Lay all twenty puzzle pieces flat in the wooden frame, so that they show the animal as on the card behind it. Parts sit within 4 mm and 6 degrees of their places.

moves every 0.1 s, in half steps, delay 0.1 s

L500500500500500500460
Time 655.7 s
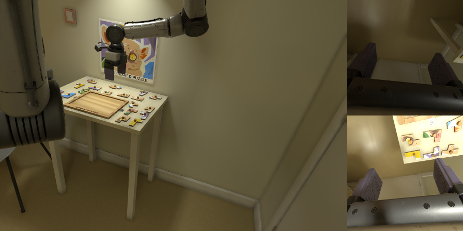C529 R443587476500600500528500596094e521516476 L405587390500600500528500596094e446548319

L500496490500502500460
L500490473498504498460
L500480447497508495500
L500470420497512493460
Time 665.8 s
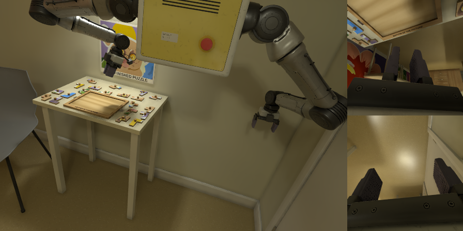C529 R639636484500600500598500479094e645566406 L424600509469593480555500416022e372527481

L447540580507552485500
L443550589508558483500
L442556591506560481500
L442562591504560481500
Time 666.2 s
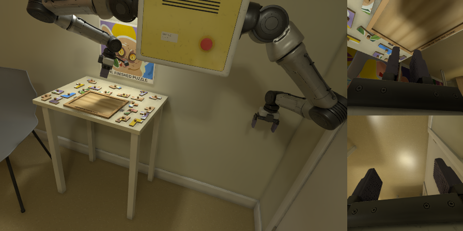C529 R639636484500600500598500479094e645566406 L412610528476597495516499401022e371526480

L443564589502560482500
L443568589500560482500
L445570588498560481500
L445572586496560483500
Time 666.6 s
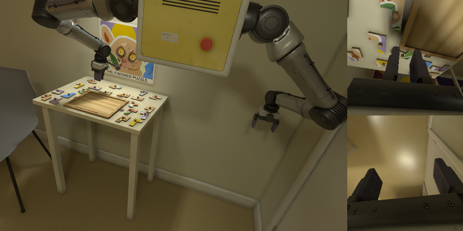C529 R639637484500600500598500479094e645566406 L399625547490599502471499404022e375534484

L449570581493556484500
L461554561495542487500
L477534538498526491500
L490516516500514498500
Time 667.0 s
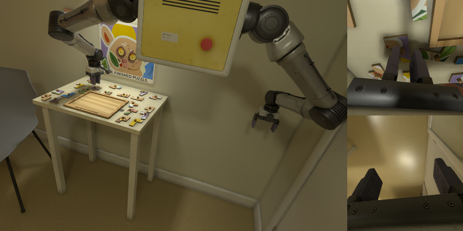C529 R639636484500600500598500479094e645566406 L390636560500600500442500418022e383546492

L499506506
hold
hold
hold
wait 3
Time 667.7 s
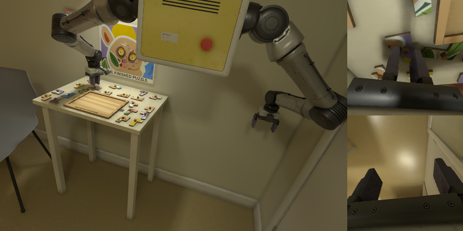C529 R639637484500600500598500479094e645566406 L390637561500600500441500420022e384546492

hold
L498516502
L498530502
L500532500
L500522498500500500478
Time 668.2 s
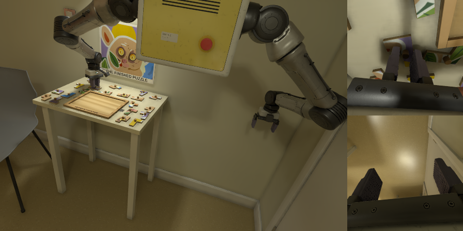C529 R639636484500600500598500479094e645566406 L390642561500600500441500420022e386550493

L498512500
hold
hold
hold
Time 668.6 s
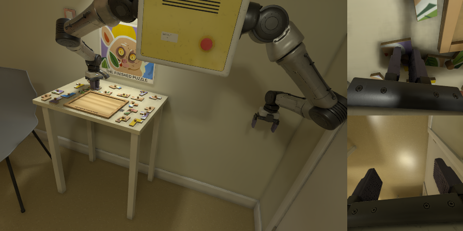C529 R639637484500600500598500479094e645566406 L390643561500600500440500420011e387551493

hold
L500496500
L500484500
L500470500500498500500
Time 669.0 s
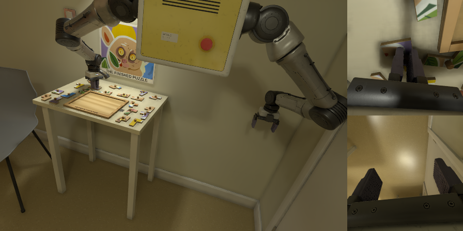C529 R639637484500600500598500479094e645566406 L390642561500600500441500420010e386550493

L501456496500486500500
L502452492498470500500
L501464486498450500500
L504482482500434500500
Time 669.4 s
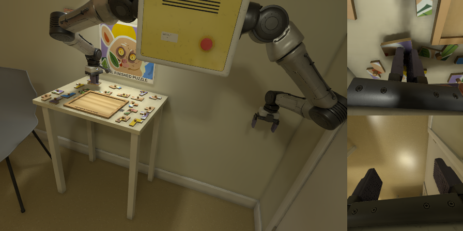C529 R639637484500600500598500479094e645566406 L390633559500600500460500408010e381544490

L507496479500426500500
L505500479500424500500
L504500481500422500500e490486491
L503500480500424500500
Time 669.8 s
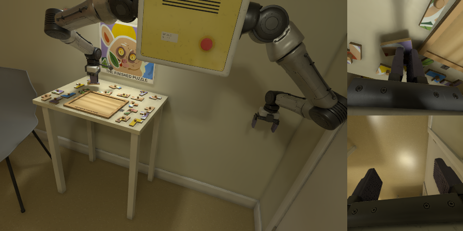C529 R639637484500600500598500479094e645567406 L391632555500600500516500401010e379541487

R500500500 L504500481500424500500
L505500479498424500500
L505500479500422500500
L504500481500422500500
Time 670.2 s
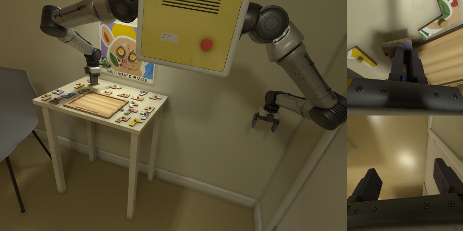C529 R639637484500600500598500479094e645567406 L392632550500600500567500426010e377539485

L504500481500424498500
L505500479500424500500
L505500479500424500500
L504500481500424500500
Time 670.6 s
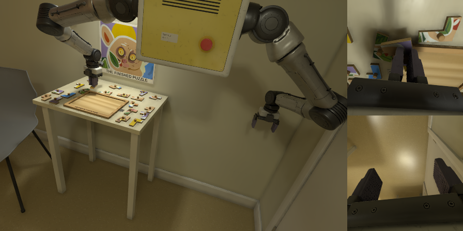C529 R639637484500600500598500479094e645567406 L393632546500600500597500475010e375538482

L504500481500424500500
L504500481500424500500
L504500481500422500500
L504500481500422500500
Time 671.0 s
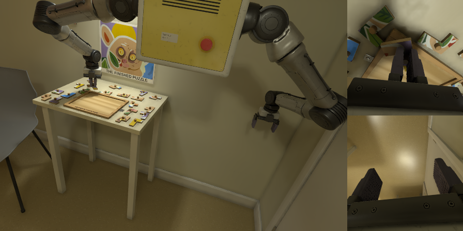C529 R639637484500600500598500479094e645567406 L394632542500600500595500532010e374536480

L505502479498424500500
L503506480498428500500
L502510484500446500500
L502512492502468500500
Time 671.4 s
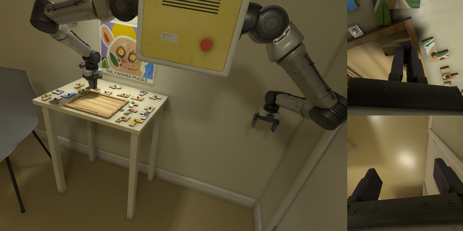C529 R639637484500600500598500479094e645567406 L395633537500600499567500574010e373535479

L501520496500484500500
L500526500
L502520500
L502510500
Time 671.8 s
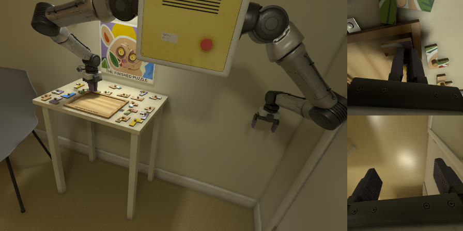C529 R639637484500600500598500479094e645567406 L395638537500600499561500579010e374539479

hold
hold
hold
L500506500
L498512500500502500500
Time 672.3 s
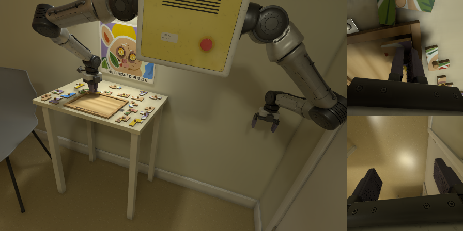C529 R639637484500600500598500479094e645567406 L395638537500600499562500579010e375539479

L498514498
L500514500
L499510504e505504507
L499506506
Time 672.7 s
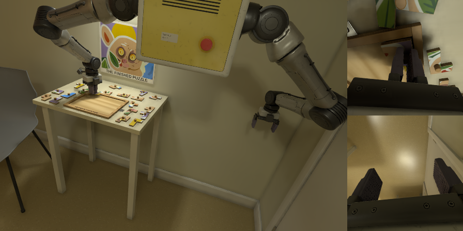C529 R639637484500600500598500479094e645567406 L395641537500600499562500578010e376541479

hold
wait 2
L500500500500500500510
L500500500500500500507
hold
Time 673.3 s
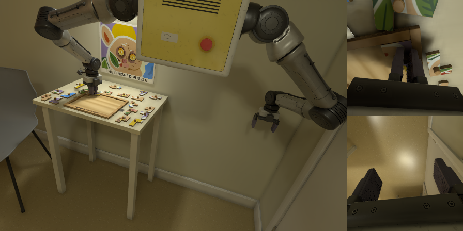C529 R639637484500600500598500479094e645567406 L395642537500600499562500578010e376541480

hold
hold
hold
L500498500
L500482500
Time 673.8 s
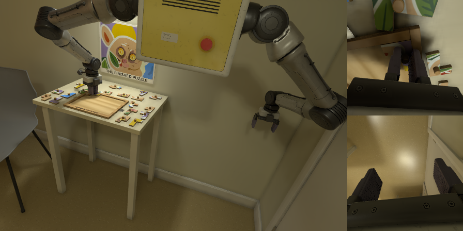C529 R639637484500600500598500479094e645567406 L395642537500600499562500578017e376541480

L493466503500498500505
L461460518502486500500
L429468531502474500500
L421492533500472500500
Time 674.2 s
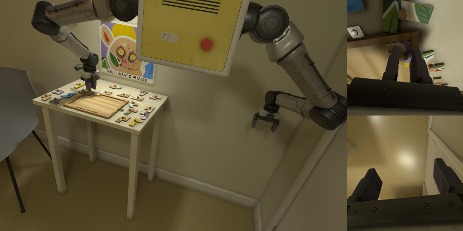C529 R639637484500600500598500479094e645566406 L387634541500600500554500584022e374536479

L435516526498476500500
L464518514500486500500
L488506506
hold
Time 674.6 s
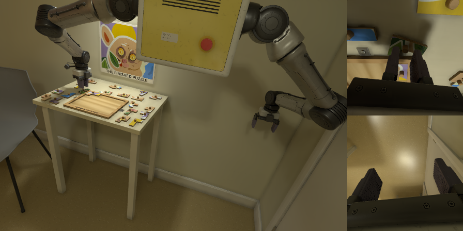C529 R639637484500600500598500479094e645566406 L378637545500600500544500590022e375539481

hold
L500516500
L500532500
L502532500
